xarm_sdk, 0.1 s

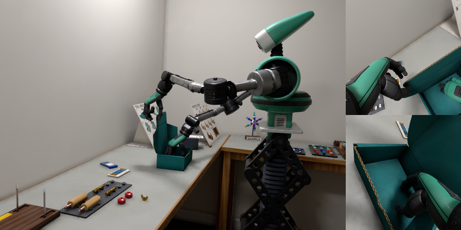R 478 18 820, -7 -8 -99, 85 51 -10, 42, tips 15 18 124, 24 74 125, 7 75 125, -10 40 66, -21 39 60. L 576 126 1052, -14 -7 -99, -99 6 14, 29, tips 15 -24 124, 23 -69 125, 6 -69 125, -10 -40 66, -21 -39 60. Base. Camera 128 1681 1292, 22 -97 -14, -97 -23 5
right.set_servo_cartesian([478.3, 18.5, 820.1, -174.4, 1.9, 121.2])
right.set_gripper_position(370)
right.move_thumb(14.8, 18.1, 123.9)
right.move_index(23.9, 74.3, 125.1)
right.move_middle(6.8, 75.4, 125.4)
right.move_ring(-9.9, 40.0, 66.1)
right.move_little(-21.3, 39.0, 60.0)
left.set_servo_cartesian([575.7, 125.7, 1051.5, 172.1, -4.4, -92.9])
left.set_gripper_position(259)
left.move_thumb(15.1, -24.5, 124.4)
left.move_index(23.4, -68.7, 125.1)
left.move_middle(5.9, -68.6, 125.1)
left.move_ring(-10.0, -39.9, 66.0)
left.move_little(-21.4, -39.0, 59.7)
base.move(0.0, 0.0, 0.0)

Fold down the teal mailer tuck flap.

right.set_servo_cartesian([474.4, 15.3, 800.5, -171.7, 2.6, 121.3])
right.set_gripper_position(471)
right.move_thumb(14.8, 18.2, 123.9)
right.move_index(27.5, 97.1, 125.3)
right.move_little(-21.1, 39.0, 60.1)
left.set_servo_cartesian([574.8, 100.6, 1050.9, 173.8, -1.7, -93.6])
left.set_gripper_position(172)
left.move_thumb(15.1, -30.3, 124.4)
left.move_index(23.5, -64.6, 125.1)
left.move_middle(5.9, -64.0, 125.1)
left.move_ring(-10.1, -39.9, 66.6)
left.move_little(-21.1, -39.0, 60.3)
base.move(0.0, -0.1, 0.0)
